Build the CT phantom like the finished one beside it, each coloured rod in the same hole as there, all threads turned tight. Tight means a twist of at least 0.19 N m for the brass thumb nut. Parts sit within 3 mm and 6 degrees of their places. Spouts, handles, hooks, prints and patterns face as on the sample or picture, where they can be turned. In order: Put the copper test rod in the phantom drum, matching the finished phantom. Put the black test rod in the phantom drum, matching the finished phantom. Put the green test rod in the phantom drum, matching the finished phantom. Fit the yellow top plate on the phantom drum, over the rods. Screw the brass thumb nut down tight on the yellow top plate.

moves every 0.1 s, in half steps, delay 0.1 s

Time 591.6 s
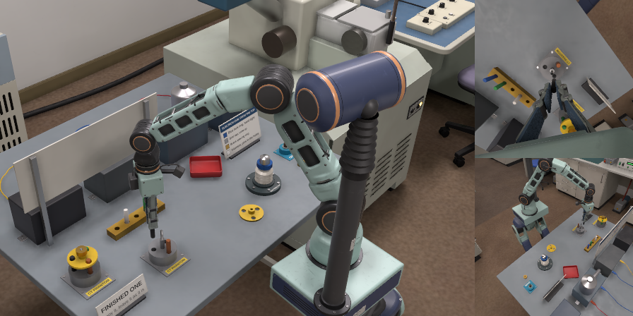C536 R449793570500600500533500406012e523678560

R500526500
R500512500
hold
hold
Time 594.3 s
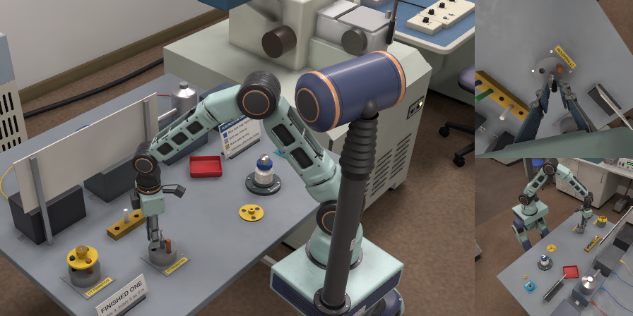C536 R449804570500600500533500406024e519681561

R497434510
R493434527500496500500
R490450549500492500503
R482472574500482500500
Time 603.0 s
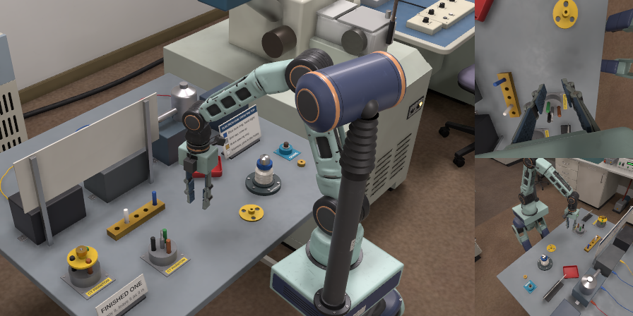C536 R485790598499600499588500453040e550668565

R592502560501484498500
R594504560500484500500
R591514561500484500500
R586528558501486498500
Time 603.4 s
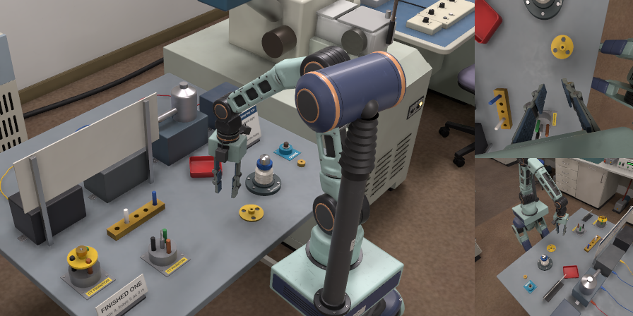C536 R505790611499600499593501464040e557666566

R571552546501488498500
R552568534501488498500
R533570521501490498500
R515560511
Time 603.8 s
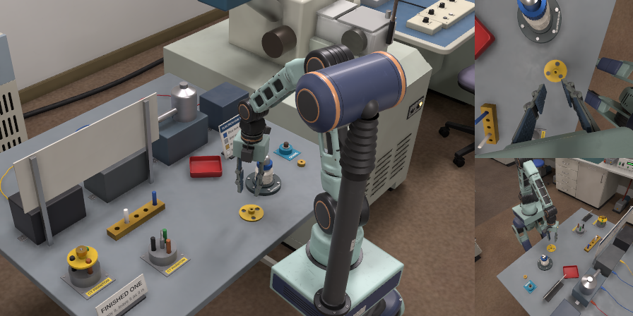C536 R519802621499600499596500473040e557669575

R505542504502496501500
R502524501
R500510500
hold
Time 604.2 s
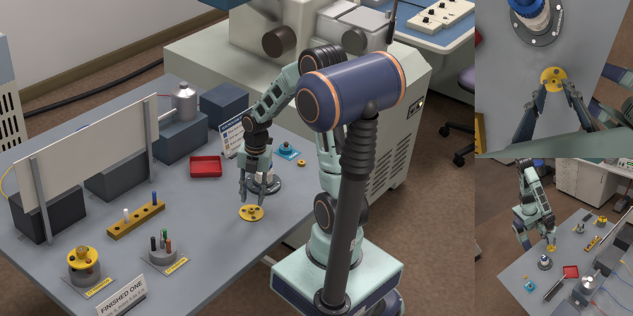C536 R520810622499600499597501475040e555671580

hold
hold
R500510500
R500522500
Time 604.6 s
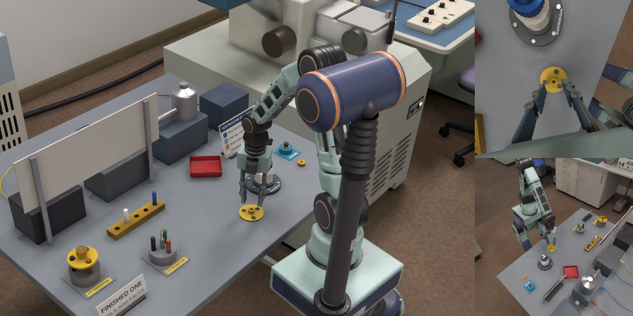C536 R520811622499600499597501475040e555672580

R499532502
R499536502
R499530502e479512518
R500518500e482508509
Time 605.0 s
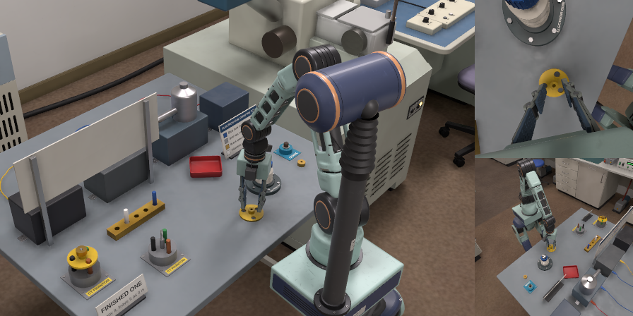C536 R520818622499600499597500475040e552675585

Re492504504
R500502500
hold
R500500500500500500460
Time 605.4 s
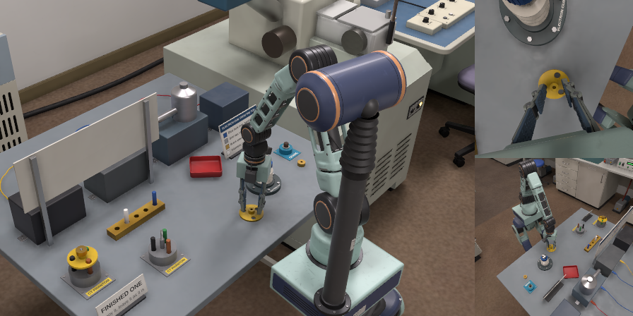C536 R520819622499600499597501475040e551675585

R500500500
hold
hold
hold
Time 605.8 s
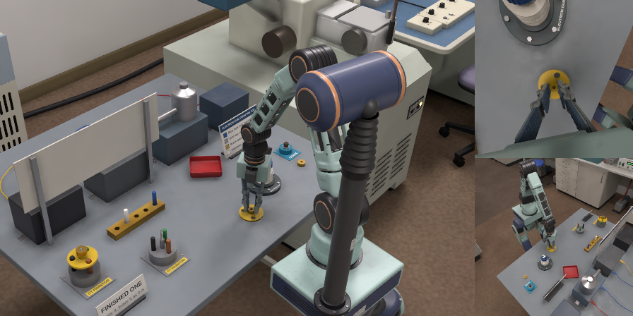C536 R520819622499600499597500475019e551675585

hold
hold
hold
R500488500
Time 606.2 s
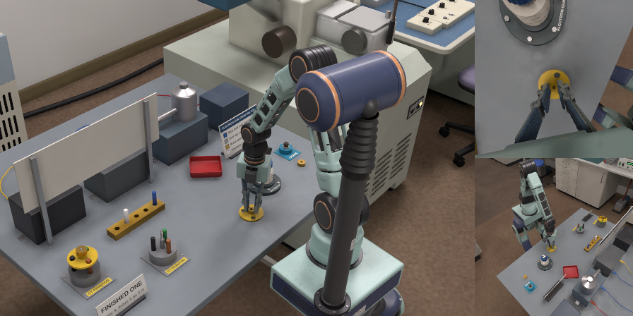C536 R520819622499600499597501475019e551675585

R500472500500498500500
R499446497500494500500
R495424496500490500500
R489410490500486500500
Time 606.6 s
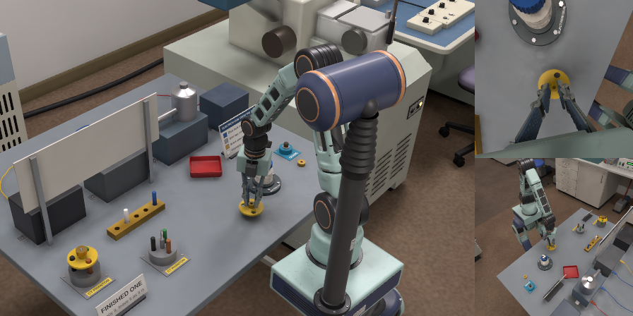C536 R519808622499600500598501479019e555670578

R478406482498484499500
R461412472498484499500
R445424461500482500500
R434446451501480498500
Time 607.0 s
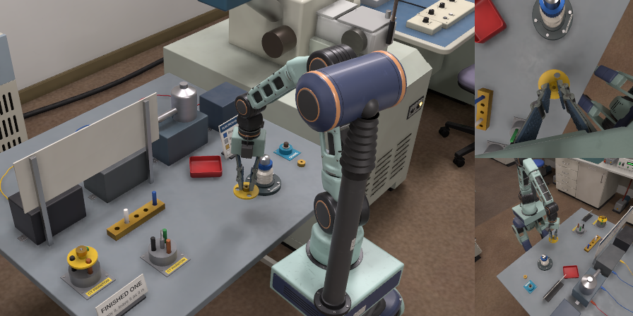C536 R512789616499600500600501491019e559665565

R426462444498480499500
R421480440498480499500
R417490439499480502500
R415498439499480502500
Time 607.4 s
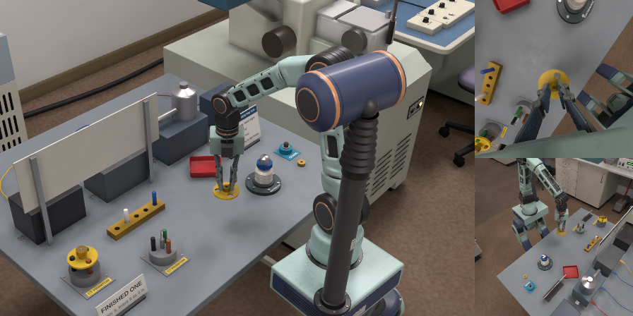C536 R495784603500600500600500507019e556665562

R417500439499480502500
R417500439499480502500
R417500437500480500500
R417500437500482500500
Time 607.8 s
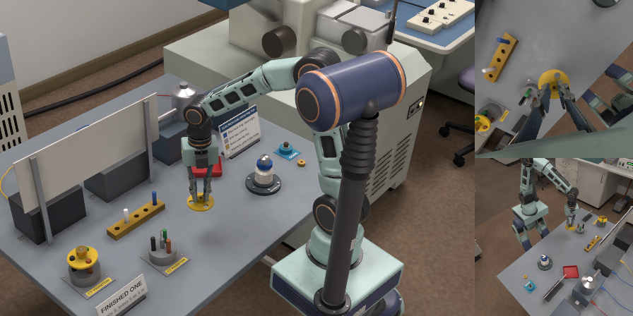C536 R477783589500600500598500522019e548668565

R417502439499484502500
R424504444499486502500
R433510449499488502500
R446516459499490502500
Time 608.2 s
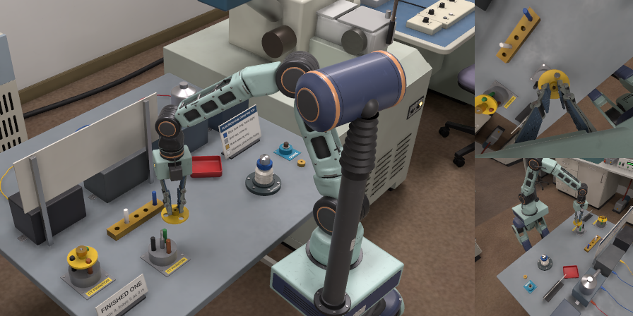C536 R461785576500600500595500532019e537672567

R461522472499492502500
R477520486
R492518493499498502500
hold
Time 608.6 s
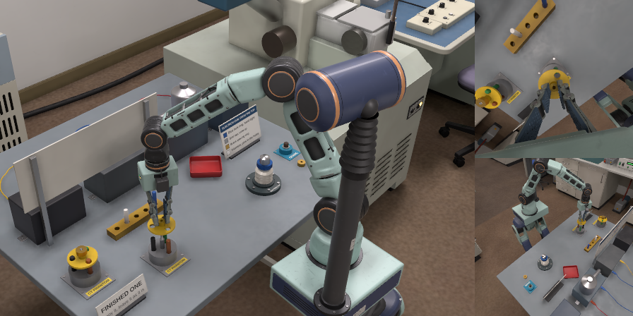C536 R455789572500600500593500536019e532675568

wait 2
R500500500
R500502500
R499510502
R499518502500498500500
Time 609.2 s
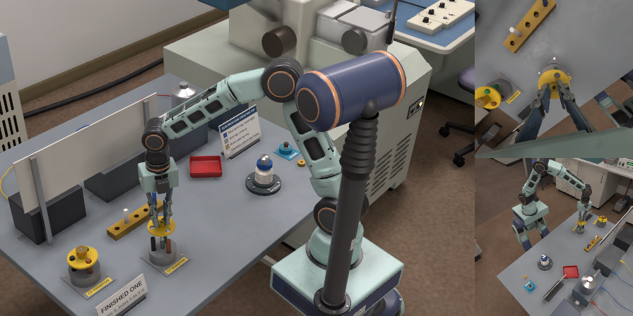C536 R455790572499600500593501536019e531675568

R500524500
R500528500
R500532500
R500534500
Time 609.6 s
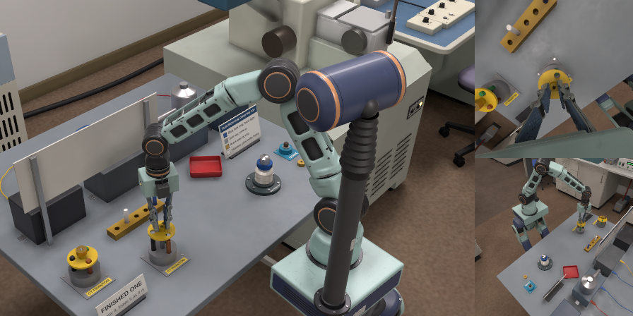C536 R455795572499600499593501537019e529677570

R500528500
R500522500
R500512500
hold
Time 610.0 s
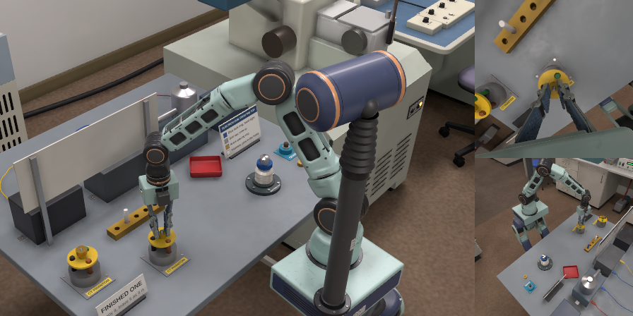C536 R455801572499600499593501537019e527679571

hold
R500500500500500500510
R500500500500500500508
hold
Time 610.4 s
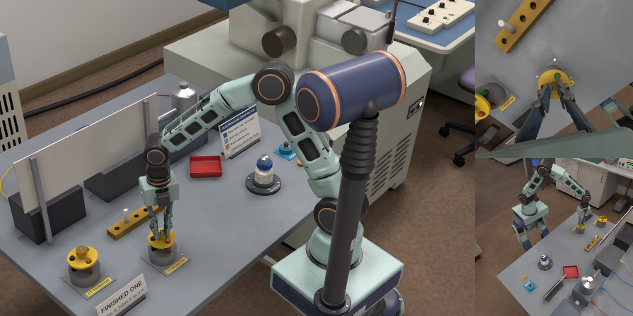C536 R455801572499600499593501537024e527679571

hold
hold
hold
R500488500
R502470501
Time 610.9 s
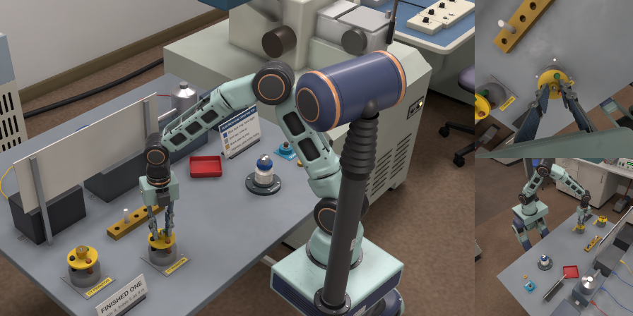C536 R455801572499600499593501537027e527679571

R510444509
R520428521
R539434542500502500500
R557454558500504500520
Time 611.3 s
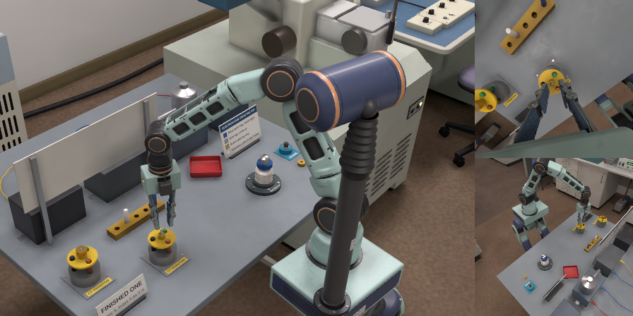C536 R458788575499600500593501537027e536673569

R571476572498506499500
R578490578499508497500
R576500577501510498500
R577502580501512498500
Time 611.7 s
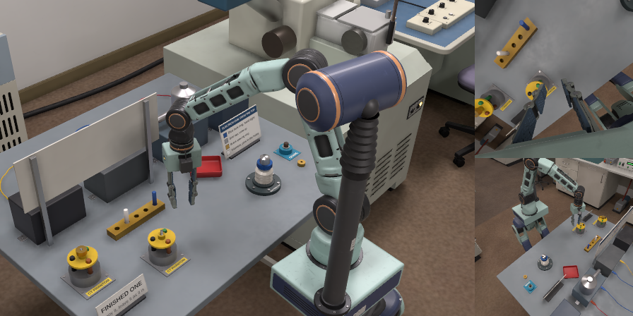C536 R473783591499600499595501532047e547669568

R579500580501514498500
R578500578500514500500
R576500577500514500500
R578500578501514498500
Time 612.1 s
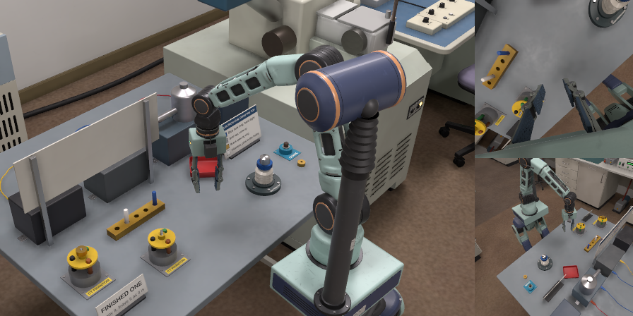C536 R490784608498600499597502522047e554667569

R579500580501516498500
R577500580501516498500
R578500578501516498500
R577500580501516498500
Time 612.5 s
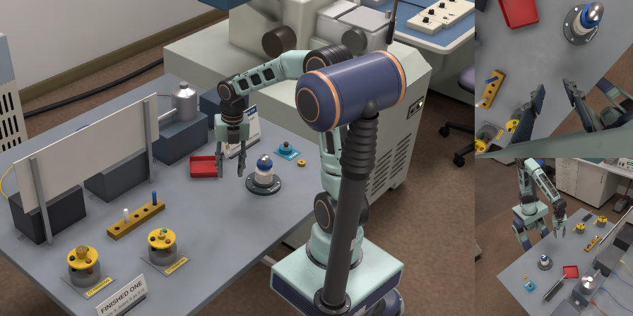C536 R506784626499600499599501511047e559668573

R577500580500516500500
R576500577500516500500
R580500579503518499500
R575500579503518499500
